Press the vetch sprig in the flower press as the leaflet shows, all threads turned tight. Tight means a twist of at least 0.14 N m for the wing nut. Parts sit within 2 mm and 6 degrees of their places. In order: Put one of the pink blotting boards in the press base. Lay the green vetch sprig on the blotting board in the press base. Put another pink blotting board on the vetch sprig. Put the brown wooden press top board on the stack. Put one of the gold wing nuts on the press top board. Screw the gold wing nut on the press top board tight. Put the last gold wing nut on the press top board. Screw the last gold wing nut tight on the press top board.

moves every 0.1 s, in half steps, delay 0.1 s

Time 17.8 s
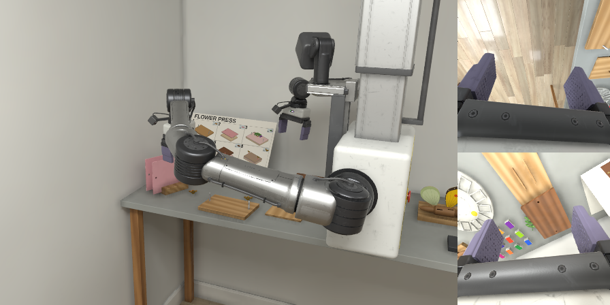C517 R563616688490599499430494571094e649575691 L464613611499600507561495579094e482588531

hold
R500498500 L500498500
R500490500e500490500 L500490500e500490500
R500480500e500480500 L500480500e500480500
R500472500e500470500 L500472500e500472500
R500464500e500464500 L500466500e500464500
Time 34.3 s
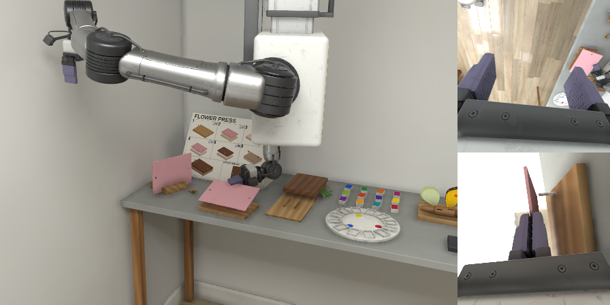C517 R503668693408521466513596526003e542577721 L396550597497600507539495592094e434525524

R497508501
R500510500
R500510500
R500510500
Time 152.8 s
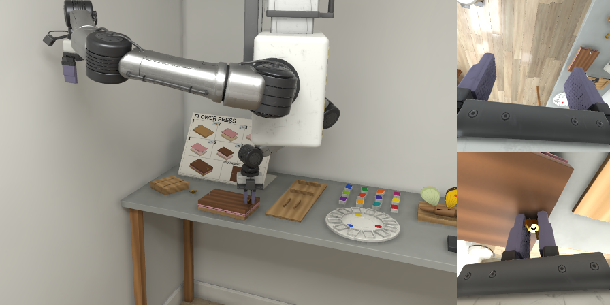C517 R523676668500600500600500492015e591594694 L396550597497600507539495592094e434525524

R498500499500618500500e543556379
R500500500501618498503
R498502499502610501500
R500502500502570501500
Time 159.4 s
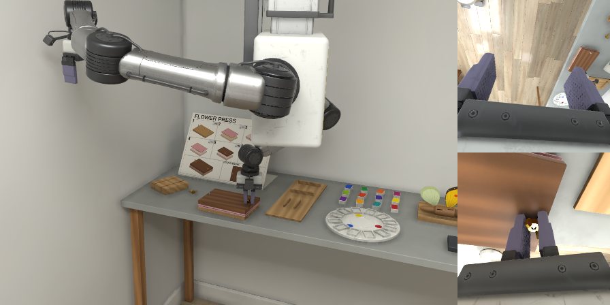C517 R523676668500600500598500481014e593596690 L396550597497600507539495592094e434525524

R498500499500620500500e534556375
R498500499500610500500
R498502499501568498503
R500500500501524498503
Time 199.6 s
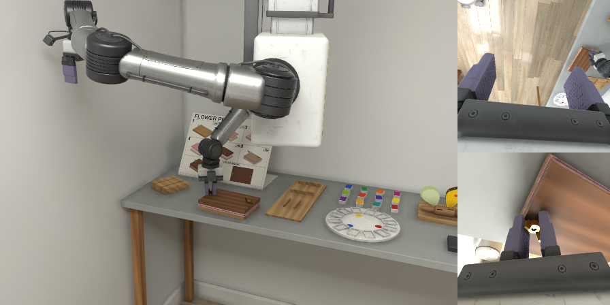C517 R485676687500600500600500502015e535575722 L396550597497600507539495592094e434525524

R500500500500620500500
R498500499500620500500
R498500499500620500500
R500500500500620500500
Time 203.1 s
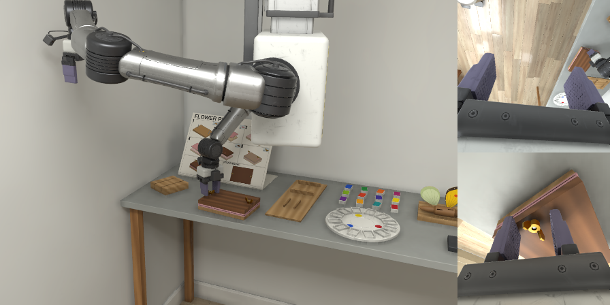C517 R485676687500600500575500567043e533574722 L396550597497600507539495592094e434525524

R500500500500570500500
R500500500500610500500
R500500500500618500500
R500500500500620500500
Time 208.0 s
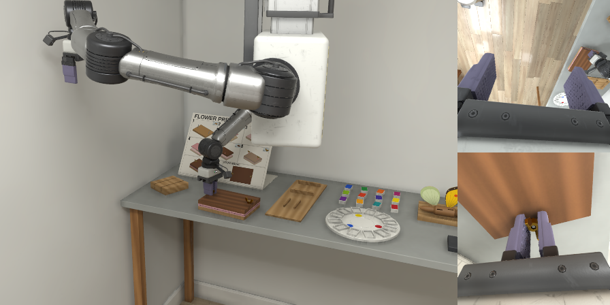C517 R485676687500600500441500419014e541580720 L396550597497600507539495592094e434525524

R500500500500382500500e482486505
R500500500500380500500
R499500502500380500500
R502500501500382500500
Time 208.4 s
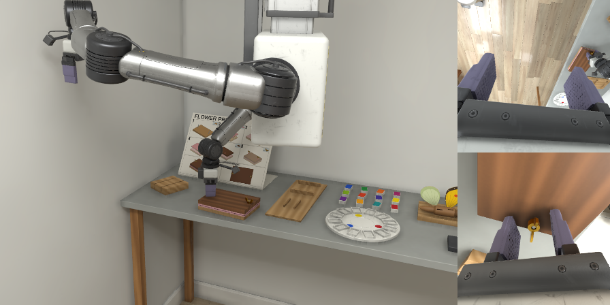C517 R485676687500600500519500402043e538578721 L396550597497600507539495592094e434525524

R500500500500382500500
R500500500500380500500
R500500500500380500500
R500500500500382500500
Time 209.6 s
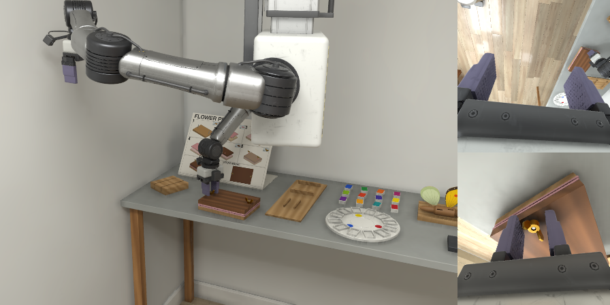C517 R485676687500600500577500563032e534574722 L396550597497600507539495592094e434525524

R500500500500620500500
R500500500500620500500
R498500499500620500500
R498500499500620500500
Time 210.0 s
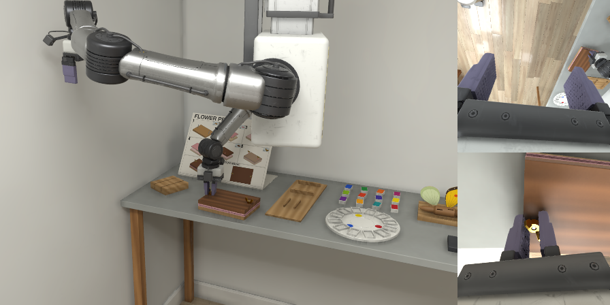C517 R485676687500600500595500469016e536575722 L396550597497600507539495592094e434525524

R498500499500620500500
R499500502500620500500
R499500502500618500500
R500500500500618500500
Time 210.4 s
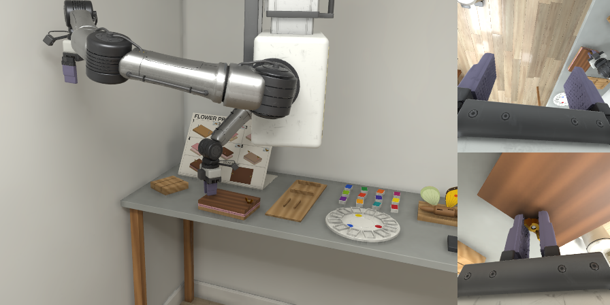C517 R485676687500600500535500406016e538578721 L396550597497600507539495592094e434525524

R500500500500620500500
R500500500500604500527
R500500500500520500500e497498501
R500500500500430500500
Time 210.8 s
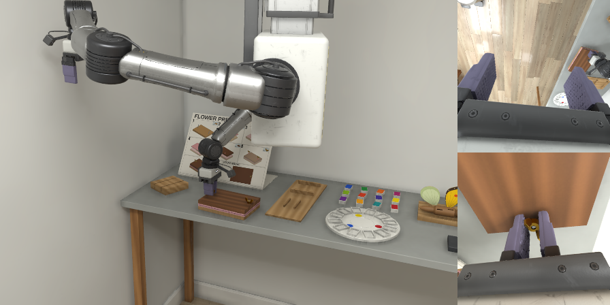C517 R485676687500600500453500412016e541580720 L396550597497600507539495592094e434525524

R499498502500388500500
R500500500500380500500
R500500500500380500500
R500500500500382500500
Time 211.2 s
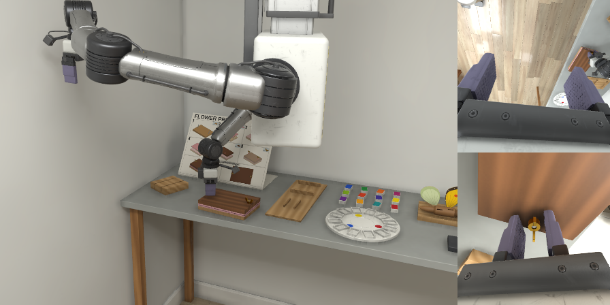C517 R485676687500600500519500402033e538578721 L396550597497600507539495592094e434525524

R500500500500382500500
R502500501500380500500
R500500500500380500500
R500500500500380500500
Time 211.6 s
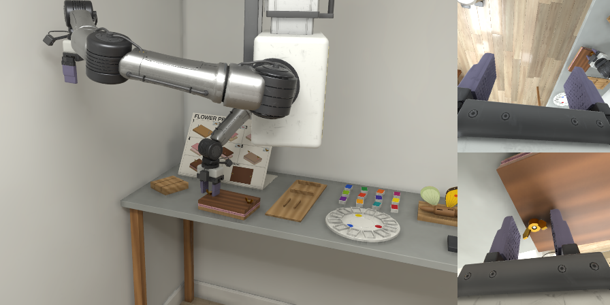C517 R485676687500600500588500453043e536576721 L396550597497600507539495592094e434525524

R500500500500382500500
R500500500500380500473
R500500500500380500500e486488502
R500500500500390500500
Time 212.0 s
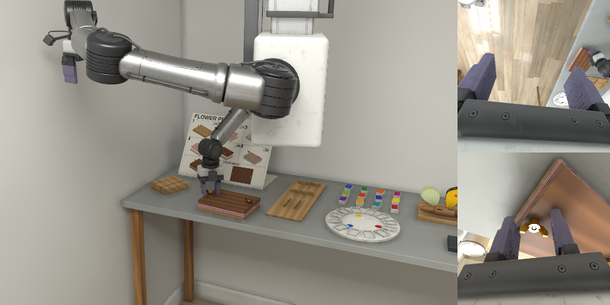C517 R485676687500600500592500540043e534575722 L396550597497600507539495592094e434525524

R500500500500432500500
R501500498500474500500
hold
hold
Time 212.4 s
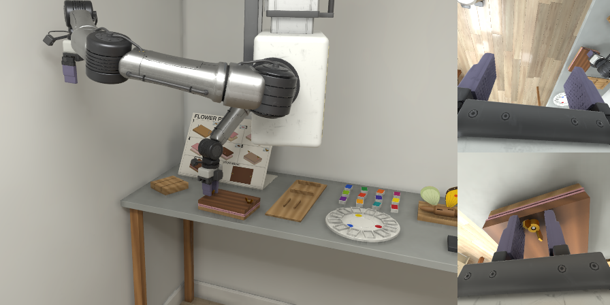C517 R485676687500600500558500581026e532573722 L396550597497600507539495592094e434525524

hold
hold
R500500500500502500492
R500500500500500500492
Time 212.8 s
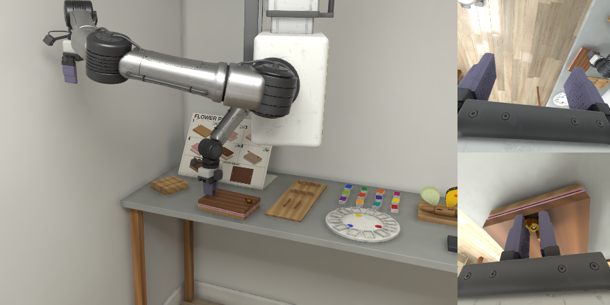C517 R485676687500600500558500581017e532573722 L396550597497600507539495592094e434525524

R500500500500500500492
hold
R500500500500500500493
R500500500500500500493
R500504500500508500493
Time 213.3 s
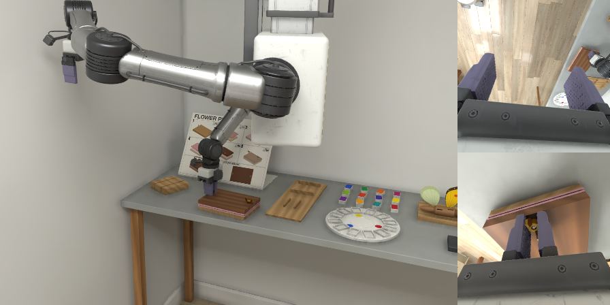C517 R485676687500600500558500581013e532573722 L396550597497600507539495592094e434525524

R500512500500524500500
R500516500500530500500
R500516500500524500500
R500516500500540500500
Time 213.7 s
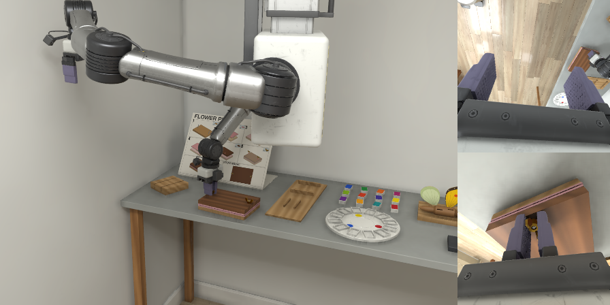C517 R485676687500600500567500574013e533573722 L396550597497600507539495592094e434525524

R500516500500576500500
R500516500500602500500
R500516500500610500500
R500516500500610500500
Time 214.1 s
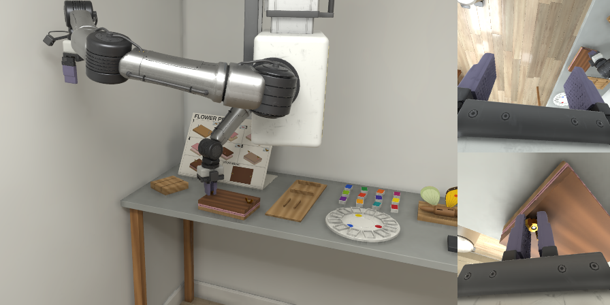C517 R485676687500600500595500530013e534575722 L396550597497600507539495592094e434525524

R500516500500610500500
R500516500500610500500
R500516500500610500500
R500516500500606500500
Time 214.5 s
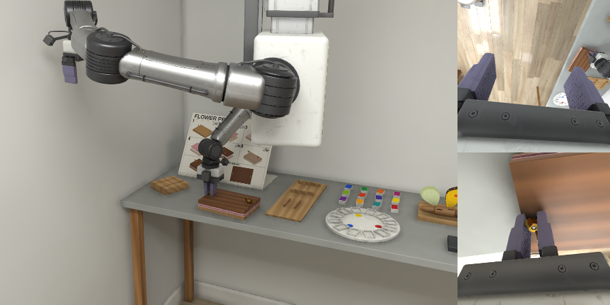C517 R485676687500600500588500452013e537576721 L396550597497600507539495592094e434525524

R500516500500598500500e503514495
R500516500500584500500
R498516499500570500500
R497516501500556500500
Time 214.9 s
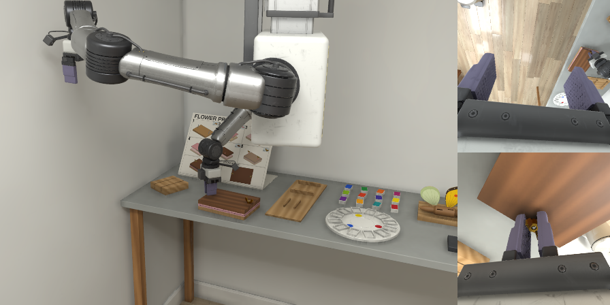C517 R485676687500600500534500406013e538578721 L396550597497600507539495592094e434525524

R499516502500542500500
R499516502502532501500
R499516502502526501500
R499516502500520500500
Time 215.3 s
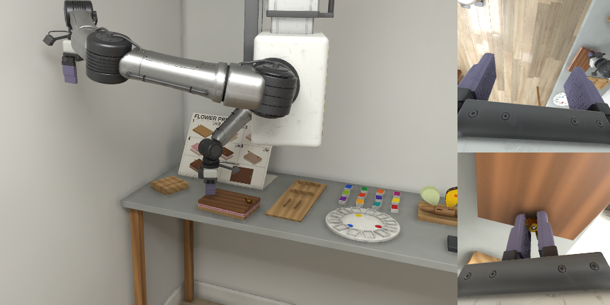C517 R485676687500600500502500400013e539578720 L396550597497600507539495592094e434525524

R499514502500516500500
R499514502502510501500
hold
R499514502500502500500
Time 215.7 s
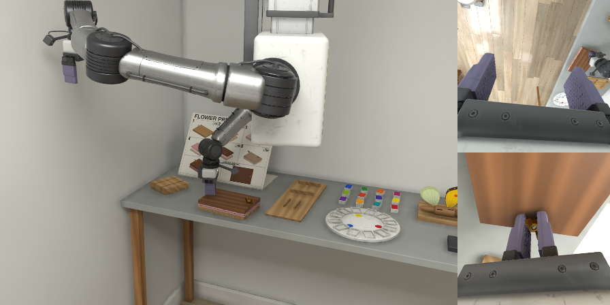C517 R485676687500600500490500400013e539579720 L396550597497600507539495592094e434525524

hold
hold
R499514502502516501500
R499514502502530501500
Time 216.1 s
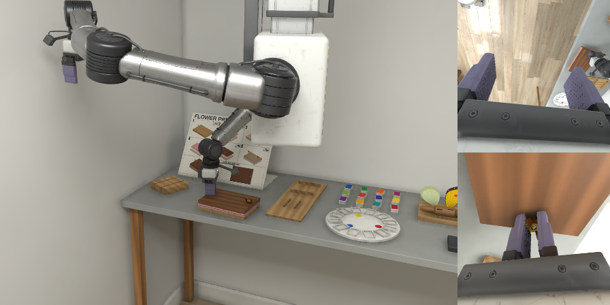C517 R485676687500600500490500401013e539579720 L396550597497600507539495592094e434525524

R499514502500534500500
R499514502500534500500
R499514502502538501500
R499514502502540501500
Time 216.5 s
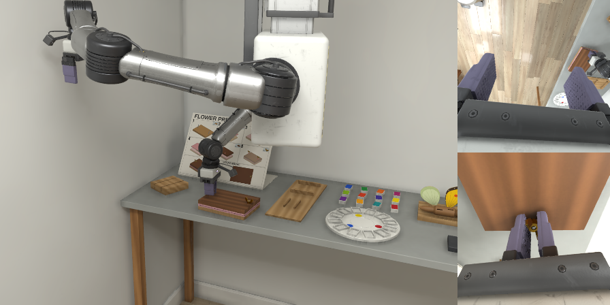C517 R485676687500600500467500406013e540579720 L396550597497600507539495592094e434525524

R499514502500542500500
R499514502500544500500
R499514502500544500500
R499514502500542500500
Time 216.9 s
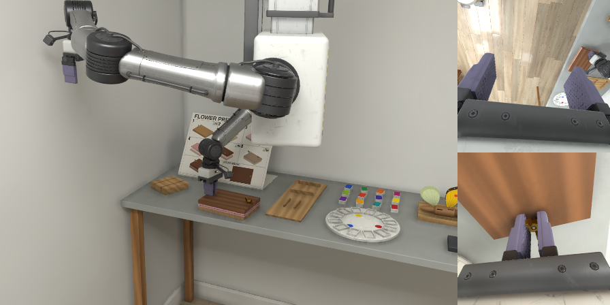C517 R485676687500600500440500420013e541580720 L396550597497600507539495592094e434525524

R499514502502540501500
R499514502502536501500
R499514502500528500500
R499514502500524500500
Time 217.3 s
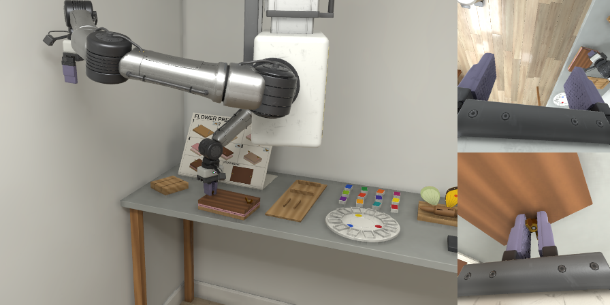C517 R485676687500600500420500440013e543581719 L396550597497600507539495592094e434525524

R500514500500522500500
R502500496500494500500
hold
hold
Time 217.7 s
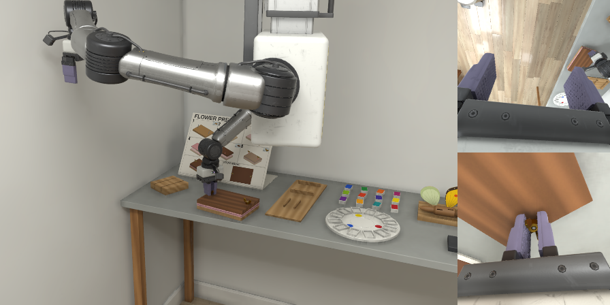C517 R485676687500600500417500444013e543582719 L396550597497600507539495592094e434525524

hold
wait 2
R499500502500498500511
hold
R499500502500500500500
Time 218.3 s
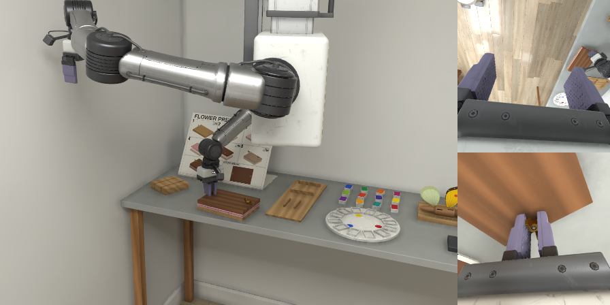C517 R485676687500600500418500442013e543582719 L396550597497600507539495592094e434525524

hold
hold
hold
R500498500500500500519
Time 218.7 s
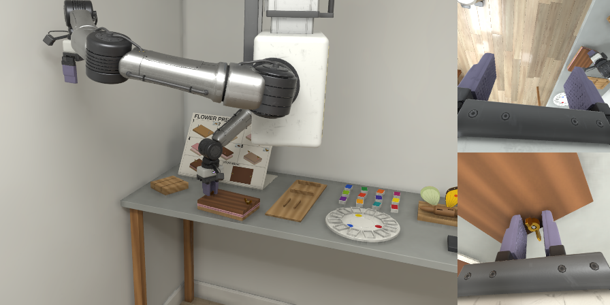C517 R485676687500600500418500442024e543582719 L396550597497600507539495592094e434525524

R500490500
R500480500
R500470500
R500466500
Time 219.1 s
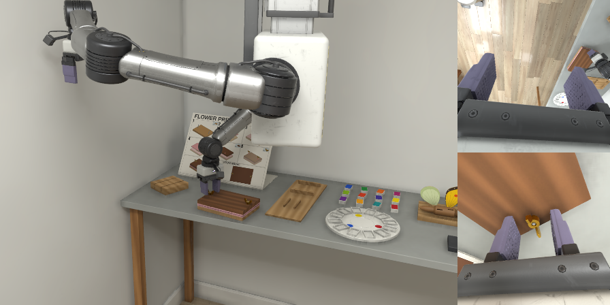C517 R485674687500600500418500442043e543580720 L396550597497600507539495592094e434525524

R500472500
R502480501
hold
R500498500
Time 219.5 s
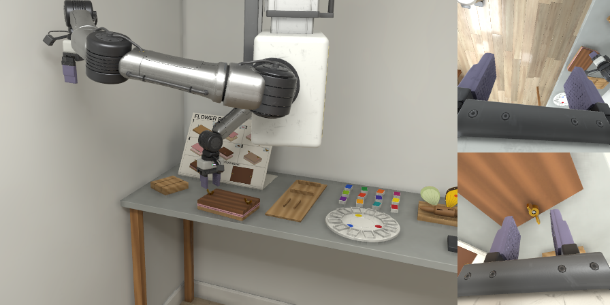C517 R485667687500600500418500442043e543575722 L396550597497600507539495592094e434525524

hold
hold
R504482497502500501517
R509460491505500504500
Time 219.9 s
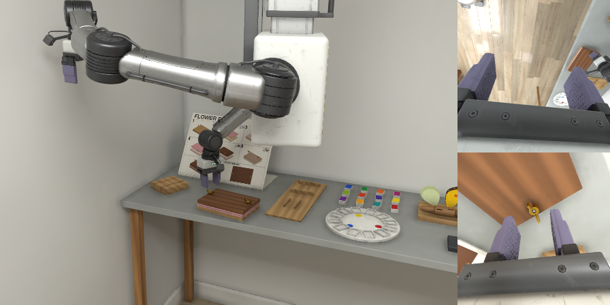C517 R485667687500600500418500442043e543575722 L396550597497600507539495592094e434525524

R525442481511500514500
R542436467519500522500
R553444458523500526500
R551456457524500529500
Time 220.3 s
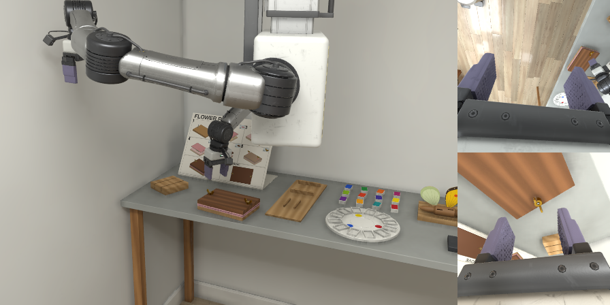C517 R491654682488599510419496442060e546566724 L396550597497600507539495592094e434525524

R545468461520500527500
R536478470517500521500
R525486479513500515500
R518490484508500511500
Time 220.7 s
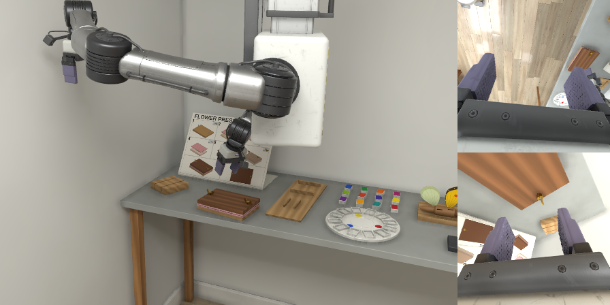C517 R500648674470592524420490441060e550565725 L396550597497600507539495592094e434525524

hold
hold
R500500500
hold
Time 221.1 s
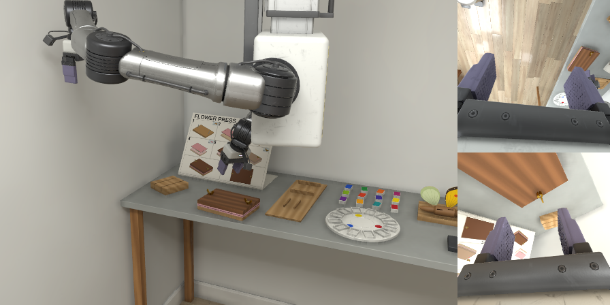C517 R502647673467591527420489441060e551566724 L396550597497600507539495592094e434525524

hold
hold
hold
hold
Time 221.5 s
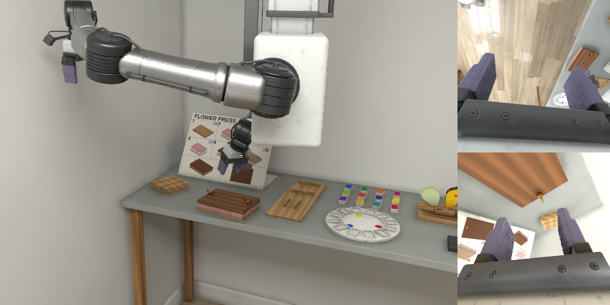C517 R502647673467591526420489441060e551566724 L396550597497600507539495592094e434525524

hold
hold
hold
hold
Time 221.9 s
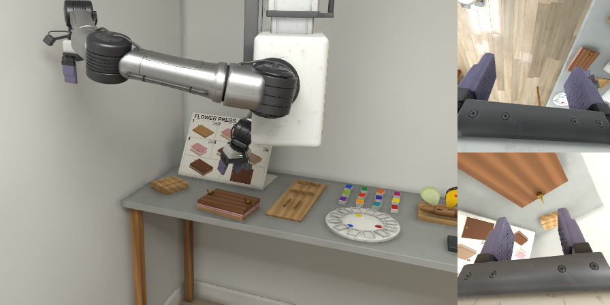C517 R502647673468591526420489441060e551566724 L396550597497600507539495592094e434525524

done
